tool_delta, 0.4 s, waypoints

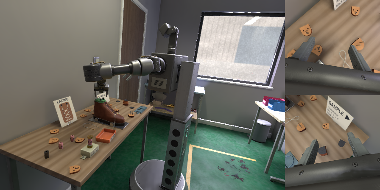R -153 273 1627, -61 72 -34, -59 -12 80, 68. L -320 378 1284, -14 84 53, 97 0 26, 79. Base. Camera 544, 2 26 97, 100 -9 0

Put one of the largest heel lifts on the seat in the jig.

R520413633523480481500 L470420473530504455500 B500500500
